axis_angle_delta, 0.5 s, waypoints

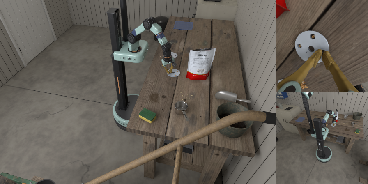R 370 -120 825, 14 9 -99, -86 -49 -17, 2. Camera 500 -1384 1771, -22 70 -68, 96 27 -3

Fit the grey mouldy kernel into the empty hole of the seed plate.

position: 0.0 0.0 -0.1; rotation: 0.50 0.10 -0.86 0.2; gripper: 1.7
